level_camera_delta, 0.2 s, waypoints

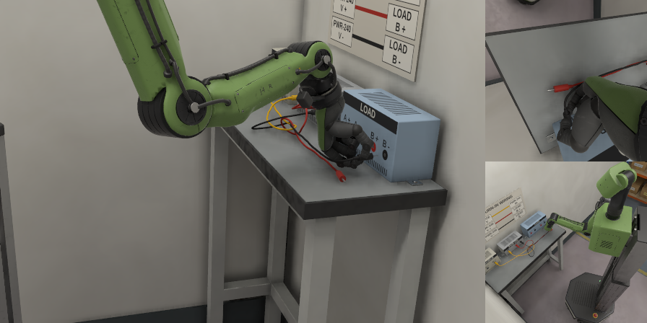R 249 420 1137, 83 50 -25, -29 77 57, 2, tips 18 34 107, 18 58 107, 6 44 63, -10 43 56. Base. Camera 460, 1 36 93, 100 -4 0

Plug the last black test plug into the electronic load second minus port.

R508500504496497502498t501508496i501493497r500499501 B500500500
